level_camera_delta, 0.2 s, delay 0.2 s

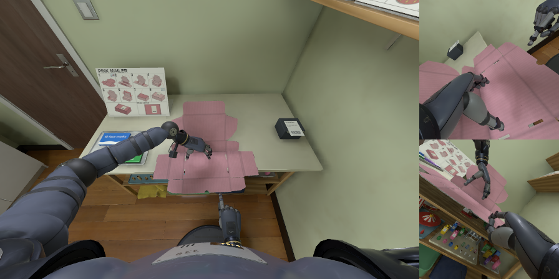R 63 681 139, -1 81 58, -2 -58 81, 0, tips 33 79 94, 29 110 121, 5 40 64, -10 37 59, -22 38 55. L -57 619 370, -1 100 0, -100 -1 -5, 96, tips 16 10 124, 21 -102 125, 4 -103 125, -12 -104 122, -28 -97 106. Base. Head 0 52. Camera 1450, 0 79 62, 100 0 0

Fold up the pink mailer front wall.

R502528502509497501500t500499500i500500500m500500500r500500500l501499500 L500535497500497500490t499494502i499503501m500503500r500505500l499498499 B500500500 E500500
